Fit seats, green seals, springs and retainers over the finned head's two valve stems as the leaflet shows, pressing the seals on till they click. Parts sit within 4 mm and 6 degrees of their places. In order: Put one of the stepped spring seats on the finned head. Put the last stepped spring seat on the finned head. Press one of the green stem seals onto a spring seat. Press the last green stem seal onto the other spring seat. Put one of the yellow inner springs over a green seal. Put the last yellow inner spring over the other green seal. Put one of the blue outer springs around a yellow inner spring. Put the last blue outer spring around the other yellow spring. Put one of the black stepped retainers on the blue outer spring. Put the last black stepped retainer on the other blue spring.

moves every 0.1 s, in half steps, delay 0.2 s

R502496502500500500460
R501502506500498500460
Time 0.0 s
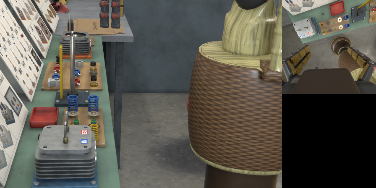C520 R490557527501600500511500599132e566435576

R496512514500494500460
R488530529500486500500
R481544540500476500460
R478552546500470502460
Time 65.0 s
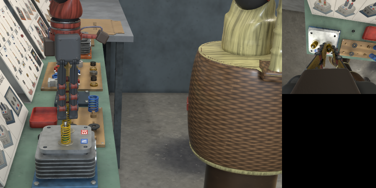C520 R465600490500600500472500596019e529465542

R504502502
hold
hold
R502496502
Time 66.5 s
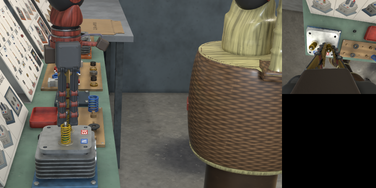C520 R466604490500600500472500596023e528467541

hold
hold
R502480500
R502460502498500500510
R503432512
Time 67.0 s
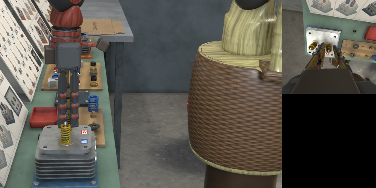C520 R466604490500600500472500596031e528467541

R504422531500500500500
R507440561
R511472590
R511494608
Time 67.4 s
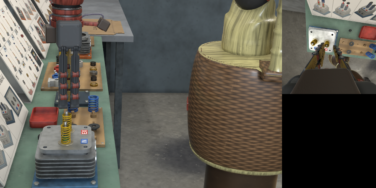C520 R466591494500600500472500596035e532461545

R511496610
R513496608
R513496606
R513496608
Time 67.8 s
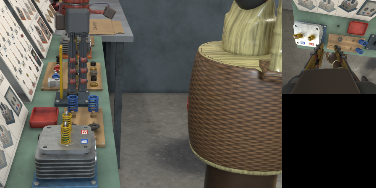C520 R468590515500600499472501596041e535454556

R511496608
R511496610
R513498608
R511502608
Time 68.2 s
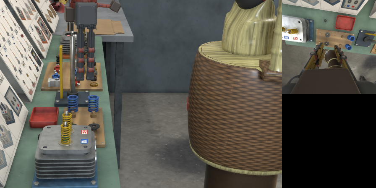C520 R470590537500600499472501596041e539449567

R511508604
R511528594
R510550580
R507570555
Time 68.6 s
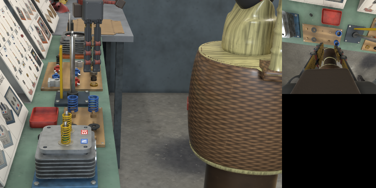C520 R472591558500600499472501596041e541447577

R506580535
R504574517
R503560506
R502534500
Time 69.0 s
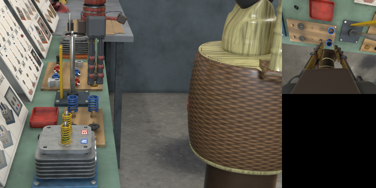C520 R473606568501600499472501596041e534452580

R504516500
R502502502
R502500502
hold
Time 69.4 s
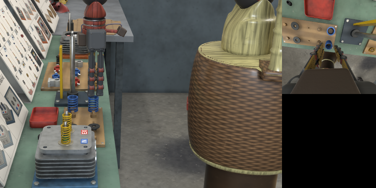C520 R473613568501600500472500596041e529456579

R502498500
hold
hold
R502508500
R502520500
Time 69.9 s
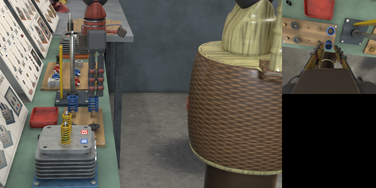C520 R473614568500600500472500596041e528457579

R502530500
R500530500
R504524500
R504516500
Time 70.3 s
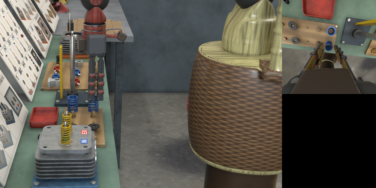C520 R473618568501600500472500596041e526459579

hold
R502500502
hold
R502498502500500500486
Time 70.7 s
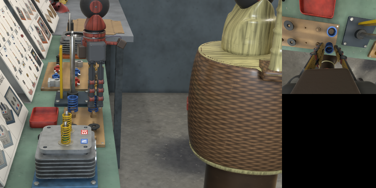C520 R473622568501600500472500596041e523462578

Re486496498
hold
hold
hold
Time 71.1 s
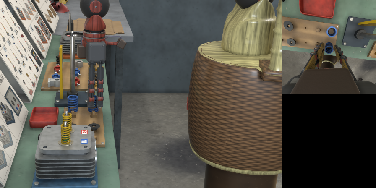C520 R473622568500600500472500596038e523462578

hold
hold
R502496502500500502495
hold
R502496500500500500500
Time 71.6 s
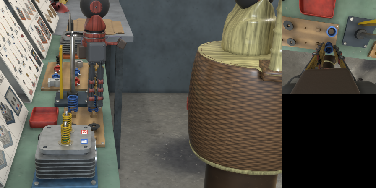C520 R473622568501600500472500596031e522462578

hold
hold
R502496502
hold
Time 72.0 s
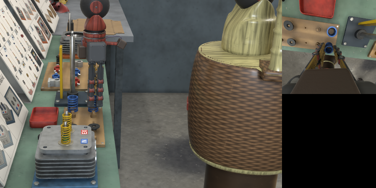C520 R473622568500600500472500596031e523462578

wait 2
R502482502
R502462502
R502432502
R504412500
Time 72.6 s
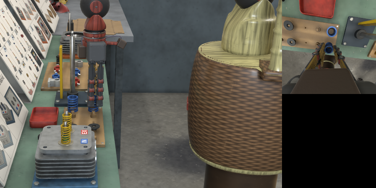C520 R473621568500600500472500596031e523461578

R502394498
R501388492
R499394472
R496406447
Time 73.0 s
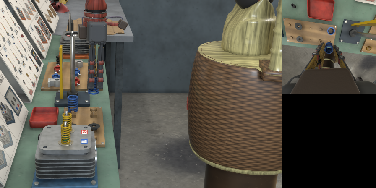C520 R473608568500600500472500596031e534451580

R494434419
R494462399
R496486387
R496494385
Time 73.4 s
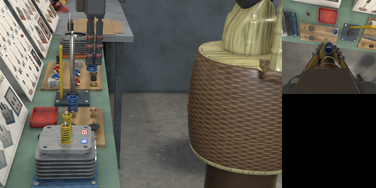C520 R473586558500600500472500596031e544444578

R496496387
R496496387
R496498387
R498500387
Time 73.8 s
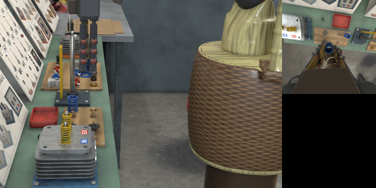C520 R471585535500600501472499596031e542447568

R496498387
R496496385
R496498387
R496498387
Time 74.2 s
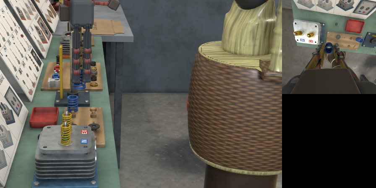C520 R470585515501600501472499596031e538452557

R496498389
R497500395
R498508417
R501516444
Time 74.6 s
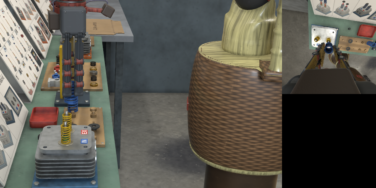C520 R468585488501600501472499596031e535459544

R501516474
R501508494
R502502502
hold
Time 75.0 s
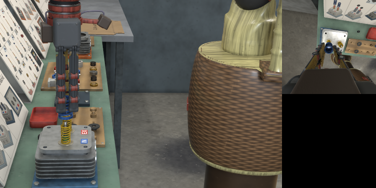C520 R468588475501600501472499596031e532465537

R504500502
R502500502
hold
hold
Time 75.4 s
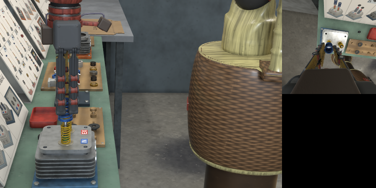C520 R467589475500600500472500596031e532465537

hold
R504498502
R502500502
R502504502
R502506502
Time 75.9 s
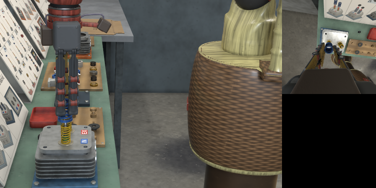C520 R467590475500600500472500596031e532465536

R504508502
R504508502
R502506500
R502504500
